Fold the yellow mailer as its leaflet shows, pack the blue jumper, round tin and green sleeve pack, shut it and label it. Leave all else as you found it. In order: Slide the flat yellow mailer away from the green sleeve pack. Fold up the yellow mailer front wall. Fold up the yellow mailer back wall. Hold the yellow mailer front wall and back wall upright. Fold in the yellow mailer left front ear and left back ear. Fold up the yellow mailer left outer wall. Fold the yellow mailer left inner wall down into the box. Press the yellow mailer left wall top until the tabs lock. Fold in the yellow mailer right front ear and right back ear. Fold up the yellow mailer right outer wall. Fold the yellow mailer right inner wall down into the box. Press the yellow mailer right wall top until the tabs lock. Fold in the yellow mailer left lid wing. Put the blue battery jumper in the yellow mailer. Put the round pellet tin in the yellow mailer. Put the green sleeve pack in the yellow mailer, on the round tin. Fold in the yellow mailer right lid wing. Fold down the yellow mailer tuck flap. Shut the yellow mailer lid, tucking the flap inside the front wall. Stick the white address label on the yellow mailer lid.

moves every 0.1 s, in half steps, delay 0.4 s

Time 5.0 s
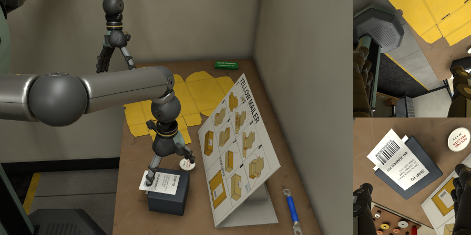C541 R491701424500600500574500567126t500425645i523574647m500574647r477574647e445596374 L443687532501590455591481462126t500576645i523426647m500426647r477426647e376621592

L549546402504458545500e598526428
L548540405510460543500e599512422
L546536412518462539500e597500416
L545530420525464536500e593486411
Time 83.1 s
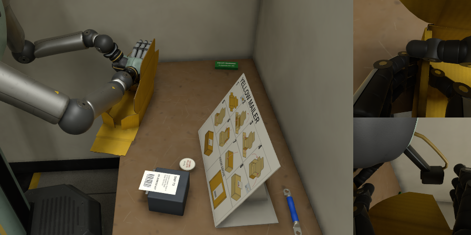C541 R463696569529518594505402517124t500430645i523571647m500571647r477571647e429656431 L457727569560580495487504401003t500525643i523505644m500504644r477504643e337686572

R485492398507504520500t500505500i500489500m500489500r500490500e480488402
R484498399510504523500t500506500i500489500m500489500r500490500e474488407 L496514498
R479502403509502526500t500507499i500496499m500496499r500497499
R476506405509502528500t500508499i500496499m500496499r500497499 L494514499
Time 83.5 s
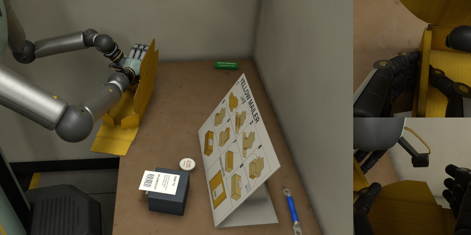C541 R462692557530519593509402517100t500441645i523558647m500558647r477558647e430653418 L457727569559580494486503401003t500525643i523505644m500504644r477504643e337686572

R471516409508502534500t500501500i500499500m500499500r500500499
R466524413510502540500t500507500i500493500m500493500r500494500
R460530415513502543500t500521499i500487500m500487500r500486500e459484436
R455534418514502547500t500536494i500481498m500481498r500479498
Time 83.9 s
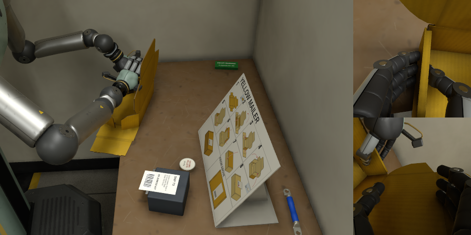C541 R459690535530518594526404511082t500446645i523546647m500546647r477547647e425650397 L457727569559580495487503401003t500525643i523505644m500504644r477503643e337686572

R455538421513500550500t500499500i500505500m500504500r500503500
R456540426513500550500
R461540429510502550500i500512501
R474538439508502550500
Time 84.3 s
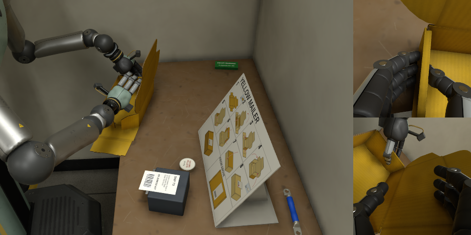C541 R452695515526520595553415503067t500455645i523540646m500540646r477541647e415647380 L457727569559580495487503401003t500525643i523505644m500504644r477503643e337686572

R486538448508502550500
R499540456506502551500
R508540464504504552500m500501500
R515538471502504552500e506502505
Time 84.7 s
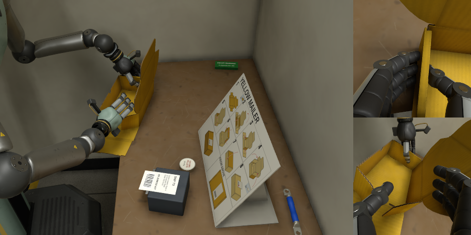C541 R442704498519520596581442496066t500458645i523543647m500542647r477542647e406644370 L457727569559580495487504401003t500525643i523505644m500504644r477503643e337686572

R516536475502504549500e510504510
R512520486502502529500
hold
R498500501498500501500
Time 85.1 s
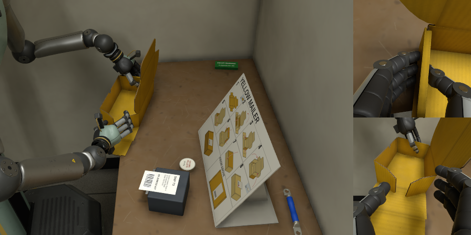C541 R442712488513521597597477492071t500455645i523544647m500544646r477544646e403644367 L457727569559580495487504401003t500525643i523505644m500504644r477503643e337686572

hold
R498502504500502500500
R489514521500504497500
R476528541500508497500
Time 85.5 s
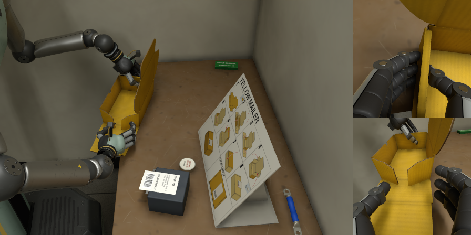C541 R444717484509523597600500490072t500455645i523544647m500544646r477544646e404644369 L457727569559580495487504401003t500525643i523505644m500504644r477503643e337686572

R473532551500508500500
R478528550500508500500
R488520550
R494512548500504500500
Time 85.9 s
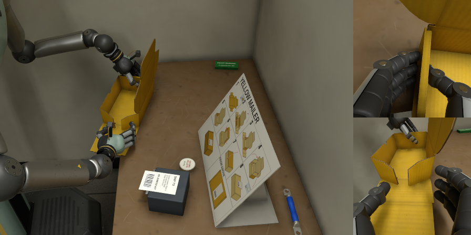C541 R443719486511523597599500489072t500455645i523544647m500544646r477544646e404646370 L457727569559580495487504401003t500525643i523505644m500504644r477503643e337686572

R502504549 Lm500514492r500513493
R505500549e517516529
R509496551
R509496548
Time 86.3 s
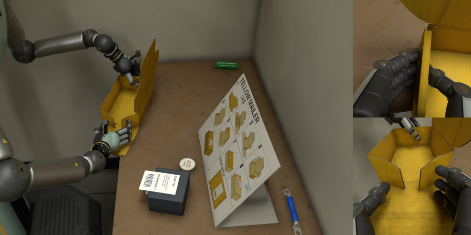C541 R439725496516523596599500484072t500455645i523544647m500544646r477544646e403654376 L457727569559580495487504401003t500525643i523505644m500504644r477503643e337686572

R509498551
R507498552
R508498550
R507498545
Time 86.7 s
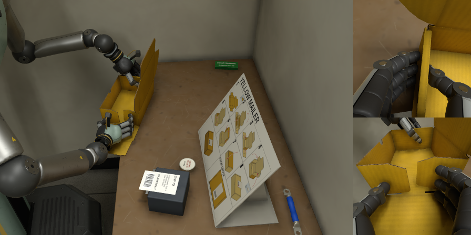C541 R440725507517522596598500482072t500454645i523544647m500544646r477544646e406659382 L457727569559580495487504401003t500525643i523505644m500504644r477504643e337686572

R505498529i500501500
R501498512
Rt500499499
hold
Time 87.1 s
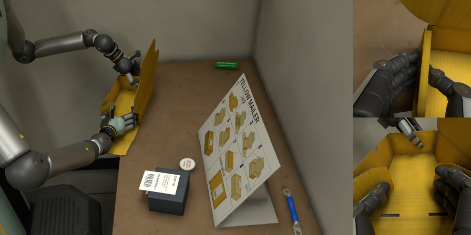C541 R442725517517522596598500483072t500454645i523544647m500544646r477544646e408662390 L457727569559580495487503401003t500525643i523505644m500504644r477504643e337686572

hold
hold
hold
R498500501t500498500r500501500
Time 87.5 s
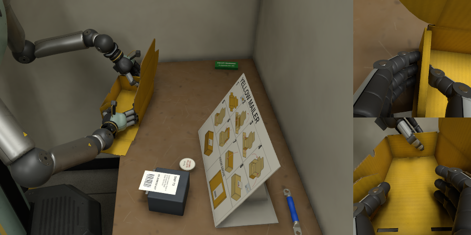C541 R442725521517523596598500482072t500455645i523544647m500544646r477544647e409664392 L457727569559580495487503401003t500525643i523505644m500504644r477504643e337686572

Rt500498501
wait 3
R491500459t500501500i500498500m500498500r500499500e495482471
R484498417t500505500i500495500m500495500r500495500e484468439
R479496400499502498500t500509500i500492500m500491500r500491500e474464429
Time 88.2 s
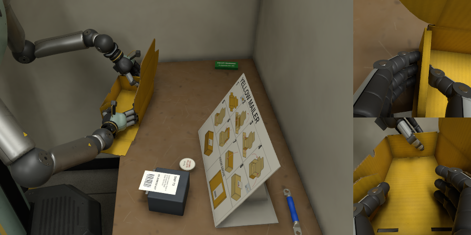C541 R442725521517523596598500482073t500454645i523544647m500544646r477544647e409664392 L457727569559580495487503401003t500525643i523505644m500504644r477504643e337686572

R471492406497506500500t500511500i500495500m500495500r500490500
R460482415496514501500t500505500i500495500m500495500r500495500
R450474428494522502500t500505500i500495500m500495500r500496500 Lr500514492
R443472438492530503500t500507499r500496500
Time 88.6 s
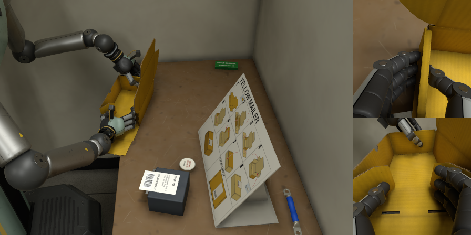C541 R441725512517523596598500482070t500455645i523542647m500542646r477543647e407660386 L457727569559580495486503401003t500525643i523505644m500504644r477504643e337686572

R441474449492536503500t500521495i500489498m500489498r500489498
R446486463492540503500t500501500i500498500m500499500r500499500
R453500475494542505500e453524498
R458508482495544506500e454544515
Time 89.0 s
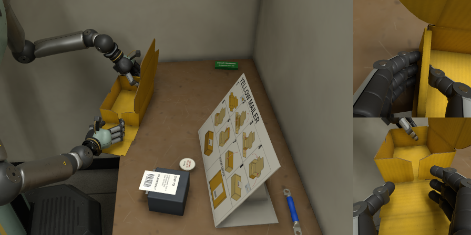C541 R433722493527527593596500472055t500463645i523536647m500535647r477534647e397652370 L457727569559580495487503401003t500525643i523505644m500504644r477504643e337686572

R461512485495546506500i500502500
R460516488495546506500
R462516489496546505500
R460516488496548505500
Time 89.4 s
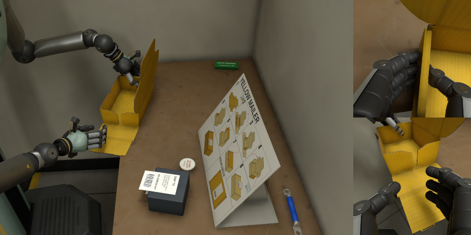C541 R422719483551533579584501445043t500470644i523531646m500531646r477530646e385651364 L457727569559580495487504401003t500525643i523505644m500504644r477504643e337686572

R463514488495546504500
R464516490494546505500e391554571
R470520490495542504500e379540572
R478530491497534500500e399526565
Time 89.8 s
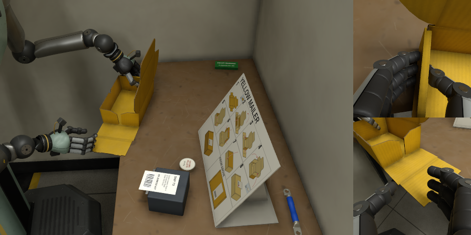C541 R414722479573540556560502420049t500466645i523532647m500532647r477532647e371665371 L457727569559580495487504401003t500525643i523505644m500504644r477504643e338686572

R490538493500526493500e427518559
R503550498502514489500e446512548
R513556500502506486500e459508539
R522548499502502489500e476508531
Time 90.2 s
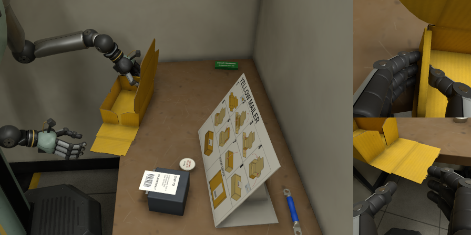C541 R407726475585545527530501405049t500466645i523532647m500533647r477532647e349676385 L457727569559580495487503401003t500525643i523505644m500504644r477504643e338686572

R530534497501500492500e497508520
R542518496
R549504495502500499500
R548498494
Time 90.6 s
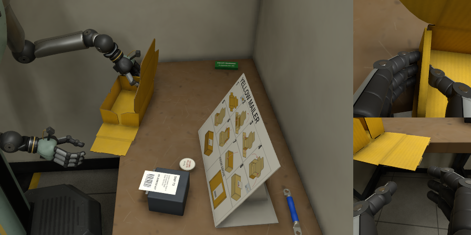C541 R407736473591538516518499402049t500466645i523532647m500533647r477532647e336679396 L457727569559580495487503401003t500525643i523505644m500504644r477504643e338686572

R547496492
R526498495
R509498498
hold
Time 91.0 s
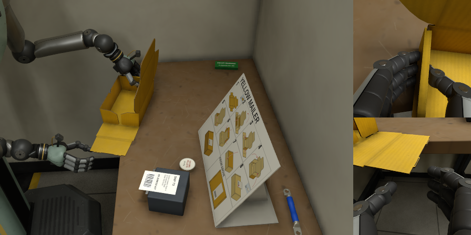C541 R415741473593534516517500402049t500466645i523532647m500533647r477532647e338680398 L457727569559580495487503401003t500525643i523505644m500504644r477504643e338686572

hold
R500474503502500503500
R499448506506500505500
R499438508510498507500e507488470
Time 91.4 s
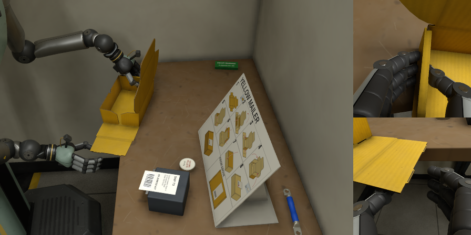C541 R422740471593534516517500402049t500466645i523532647m500533647r477532647e341681397 L457727569559580495487503401003t500525643i523505644m500504644r477504643e338686572

R501442512516498511500
R505444519520498513500
R507444525521498514500
R510448530521498517500
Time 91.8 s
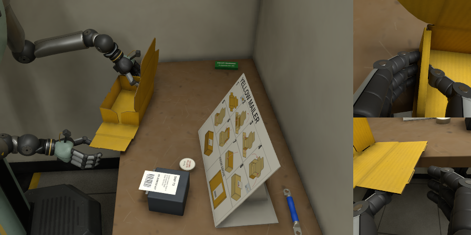C541 R422733472592536518517504402049t500466645i523532647m500533647r477532647e341679394 L457727569559580495487503401003t500525643i523504645m500504644r477504643e338686572

R517452535521498517500 Lt500474489i500516491m500515491
R524460537522496519500
R528466539520494520500 Li500519489m500516490
R530472540519494518500e547506499
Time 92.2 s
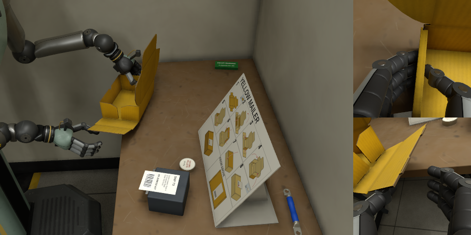C541 R423721477587543525518520404049t500466645i523532647m500533647r477532647e343677389 L457727570560580495487503401003t500524643i523502645m500503645r477504643e338686572

R534476542517494519500 Li500521488r500511494
R538482544515492519500
R538486544513492517500 L496514495
R537490542511492517500t500499500
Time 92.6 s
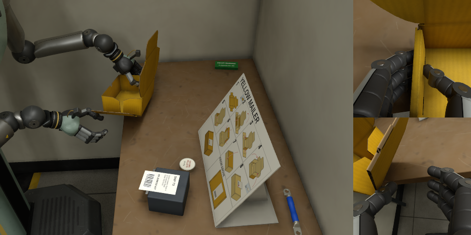C541 R428713486579550535517537409049t500466645i523532647m500533647r477532647e347678389 L457727570560580495488503401003t500524643i523500646m500503645r477506643e337686572

R534494542507494515500
R532498539504494512500t500498500
R526504538503494510500 Li500522487r500510494
R522510536500494507500t500496501
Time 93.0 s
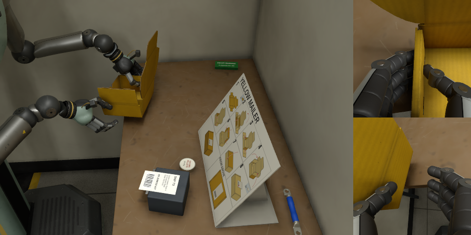C541 R436710496570556545516549414048t500467645i523532647m500533647r477532647e359679390 L457727570560580495488503401003t500524643i523500646m500503645r477506643e337686572

R524516537498496507500t500490502e532510529
R520522540495496506500t500484504 L494516489t500474488i500518490m500515492r500510494
R520526540491498502500t500478505
R521530537478500497500t500472507 L491518482
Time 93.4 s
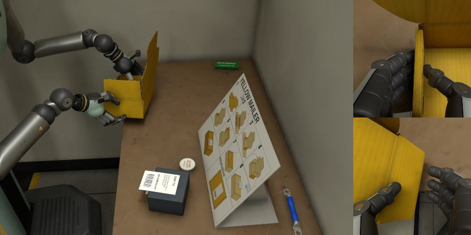C541 R442710503563560549515553416039t500476642i523532647m500533647r477532647e369680393 L457727570560580495488503401003t500524643i523500646m500503645r477506643e337686572

R521534534462500494500t500465508e564514574
R519538531454500492500t500461508e598502582
R520540530450502493500t500456507e622488593 Lt500480490i500524487m500521488r500518490
R516536528448502492500t500452506 Lt500482491
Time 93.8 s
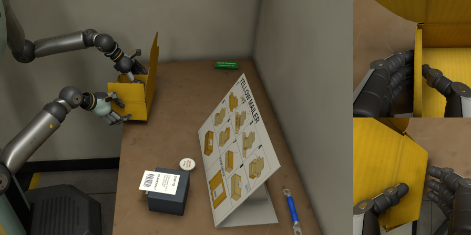C541 R445714507560565547515549414029t500486638i523532647m500533647r477532647e374682397 L458727572560580497490504401003t500521642i523497647m500500646r477502645e338686572

R510550523447502493500t500449505
R504504502508500504500t500446504e469510483 L504504505500500500500m500525487
Rt500443503 L504504505
hold
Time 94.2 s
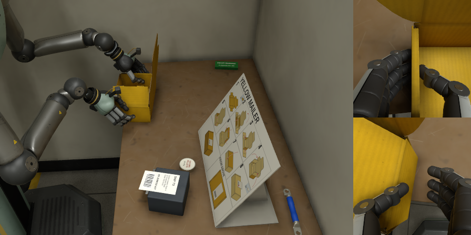C541 R448717509564572528518521404029t500486639i523532647m500533647r477532647e390681409 L457726574560580499490506401004t500515640i523492649m500493649r477495647e337686573

hold
Rt500467498
Rt500468498
R501498512t500470498
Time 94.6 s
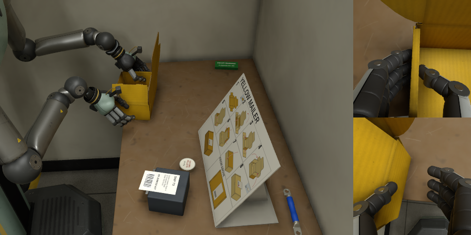C541 R448717507562573529518523404051t500464645i523532647m500533647r477532647e392680408 L459726577561579501492507401003t500515640i523493649m500494648r477495647e337686574

R500494507t500471499
R501492504t500473499
R500494503t500476499
R501496504t500479499
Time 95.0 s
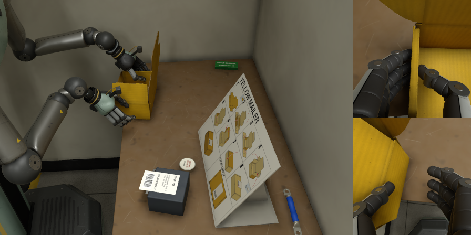C541 R448717507563573528518522404053t500462645i523532647m500533647r477532647e392680408 L458726578561579501493507401003t500515640i523493649m500494648r477495647e337685574

Rt500481499
Rt500483499
R500502510t500485500
Rt500486500
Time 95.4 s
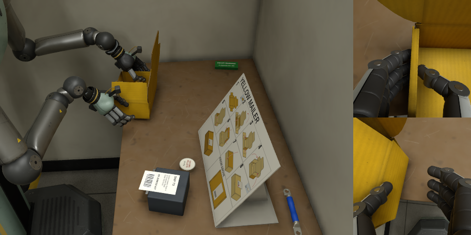C541 R448716506563573528518522404056t500459645i523532647m500533647r477532647e393679407 L458726577561579501492507401003t500515640i523493649m500494648r477496647e337685574

Rt500487500 L496506478
Rt500488500 L496512478
Rt500489501 L494516479
Rt500489501 L495518481
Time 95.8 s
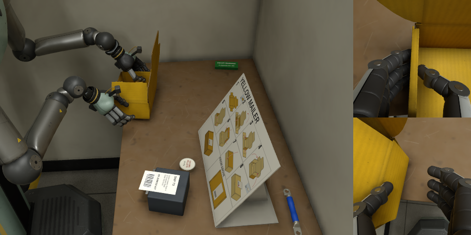C541 R448716506563573528518521404055t500460645i523532647m500533647r477532647e393679407 L458726577561579501492507401003t500515640i523493649m500494648r477496647e337685574

Rt500490501 L495518481
Rt500490501 L495520481
Rt500490501
Rt500490501
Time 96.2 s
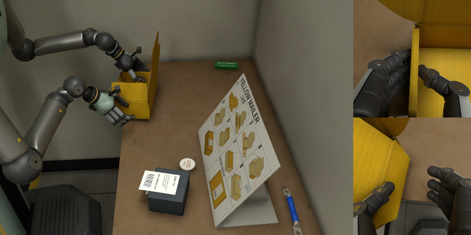C541 R448716506563573528518521404052t500463645i523532647m500533647r477532647e393679407 L458726577561579500492507401003t500515640i523493649m500494648r477496647e337685574

Rt500491501
hold
hold
Rt500491500
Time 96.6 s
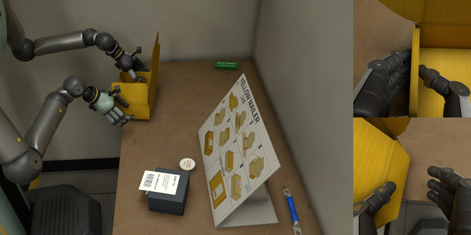C541 R448716506563573528518521404050t500465645i523532647m500533647r477532647e393679407 L458726577562579500492507401003t500515640i523493649m500495648r477496647e337685574

hold
hold
hold
hold
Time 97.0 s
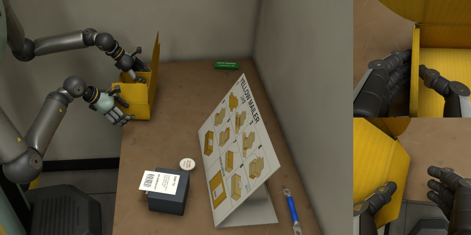C541 R448716506563573528518521404049t500466645i523532647m500533647r477532647e393679408 L458726577562579500492507401003t500515640i523493649m500495648r477496647e337685574

hold
R501498502503500498500
R502496499506498498500
R503494498
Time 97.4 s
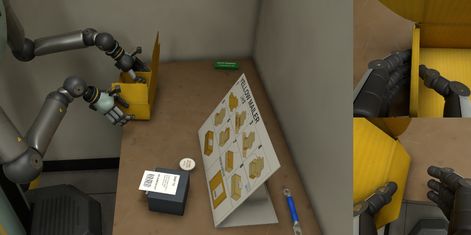C541 R448716507563573528518521404048t500467645i523532647m500533647r477532647e393679408 L458726577562579500492507401003t500515640i523493649m500495648r477496647e337685574

R502494496506498498500 L494520482498504504500
R502496499506498498500
R502494499506498498500
R502490503509498498500t500493501
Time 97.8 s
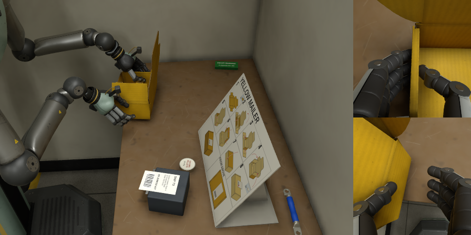C541 R448715506563572530519523405049t500466645i523532647m500533647r477532647e391680406 L459726576562579500492506401003t500516640i523494649m500495648r477497647e337685574

R503490508513498500500 L494520482
R505488514514500502500t500494501
R505486519516500501500t500494501
R505486524517500499500
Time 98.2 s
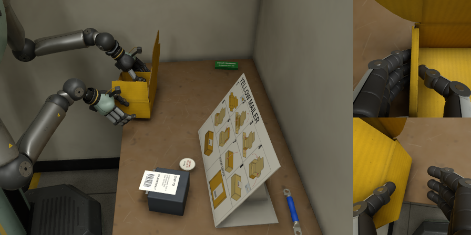C541 R449714506563570534520527406051t500464645i523532647m500533647r477532647e387680403 L459726576561579500492506400003t500516640i523493649m500495648r477497646e337685574

R507490525517502499500
R508492527518502501500t500488502
R508496527518502501500t500485502
R505502524t500481503
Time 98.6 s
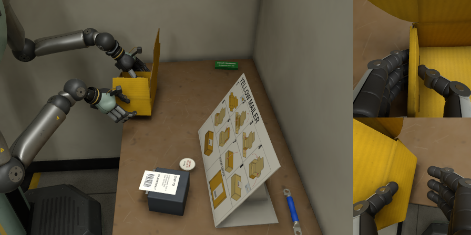C541 R450711508562567541521537409046t500469644i523532647m500533647r477532647e382682402 L459726577561579500493506400003t500515640i523492649m500495648r477498646e337685574

R503504518t500479503
Rt500476504 L494522479
Rt500474504
Rt500472504
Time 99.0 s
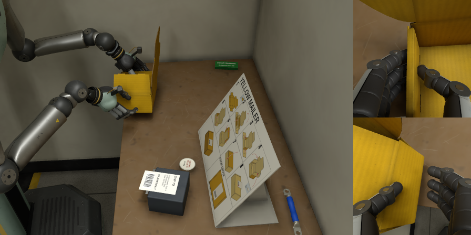C541 R451709511562561548519548415039t500476642i523532647m500533647r477532647e377683402 L459726577561579500493506400003t500515640i523491650m500495648r477499646e337685574

Rt500471504
Rt500469503
Rt500468503
Rt500467502
Rt500467502
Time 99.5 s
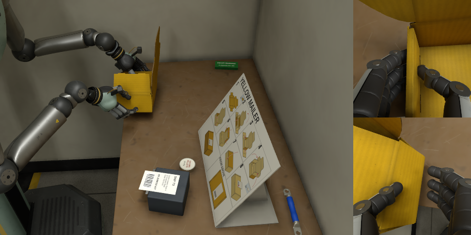C541 R451709511563561549519549415039t500476642i523532647m500533647r477532647e377683402 L459726577561579500493506400002t500515639i523491650m500495648r477499646e337685574

Rt500466502
Rt500466502
Rt500465502 L493522478
hold
Rt500465501
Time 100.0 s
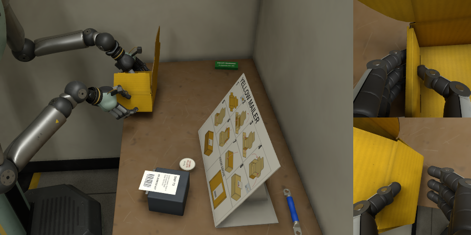C541 R451709511563561549519549415042t500473643i523532647m500533647r477532647e377683402 L459726577561579501493506400002t500515639i523491650m500495648r477499646e337685574

R502512516494498499500t500464501 L493524478
R499518508490498500500
R497520502487500500500
R496520501486500498500
R496522501483498498500e519498508
R493522500482498499500t500471500e524498512
